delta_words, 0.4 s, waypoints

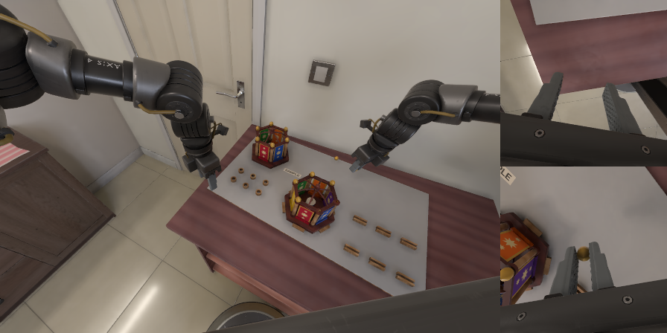R 375 520 454, -7 98 17, 90 -1 44, 15. L -126 459 353, 0 100 -1, 62 -1 -78, 50. Base. Camera 664, 0 75 66, 100 0 0

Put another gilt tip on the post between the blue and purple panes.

R left 73 up 31 near 97 tipnear 1 ccw 13 close 15 L right 0 B500500500
